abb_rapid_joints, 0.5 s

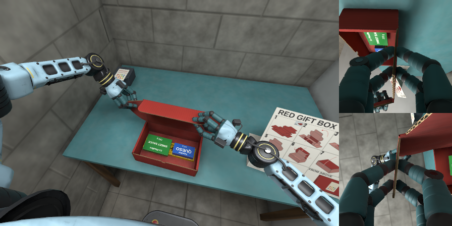R joints 12 45 -42 115 -61 18 -71, 457 -13 1072, 44 89 -7, -15 0 -99, 0, tips 19 -5 129, 19 8 131, -19 4 130, -19 -8 131. L joints 91 56 -114 72 -44 66 -3, 521 277 1004, -4 -57 -82, 100 -4 -2, 0, tips 19 6 130, 19 -6 131, -19 -7 130, -19 5 131. Torso joints 818. Base. Head 13 52. Camera 128 17 1511, 60 14 -79, 22 -97 0
T_ROB_R: MoveAbsJ [11.9,45.4,-42.1,114.6,-61.3,17.5,-70.7], vmax, fine, tool0;
T_ROB_R: g_MoveTo 0.0;
T_ROB_R: Set_thumb [18.7,-4.7,129.3];
T_ROB_R: Set_index [18.6,7.9,130.7];
T_ROB_R: Set_middle [-18.6,4.4,129.8];
T_ROB_R: Set_ring [-18.6,-8.1,130.9];
T_ROB_L: MoveAbsJ [90.5,55.8,-113.6,72.2,-44.3,66.0,-2.6], vmax, fine, tool0;
T_ROB_L: g_MoveTo 0.0;
T_ROB_L: Set_thumb [18.7,6.1,130.0];
T_ROB_L: Set_index [18.6,-6.3,131.2];
T_ROB_L: Set_middle [-18.6,-7.3,130.4];
T_ROB_L: Set_ring [-18.6,5.2,130.7];
Set_torso [817.7];
Set_base [0.0,0.0,0.0];
Set_head [12.9,51.9];

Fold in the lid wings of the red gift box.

T_ROB_R: MoveAbsJ [-3.2,18.1,-19.9,95.6,-54.3,46.5,-132.5], vmax, fine, tool0;
T_ROB_R: g_MoveTo 0.3;
T_ROB_R: Set_thumb [18.6,13.9,117.7];
T_ROB_R: Set_index [18.6,-25.8,107.3];
T_ROB_R: Set_middle [-18.6,-23.6,109.8];
T_ROB_R: Set_ring [-18.6,25.1,108.0];
T_ROB_L: MoveAbsJ [90.6,55.6,-113.6,72.2,-44.2,66.0,-2.3], vmax, fine, tool0;
T_ROB_L: g_MoveTo 0.6;
T_ROB_L: Set_thumb [18.6,-14.4,117.5];
T_ROB_L: Set_index [18.6,27.4,105.9];
T_ROB_L: Set_middle [-18.6,24.3,108.6];
T_ROB_L: Set_ring [-18.6,-27.1,107.1];
Set_base [-0.1,0.0,0.0];
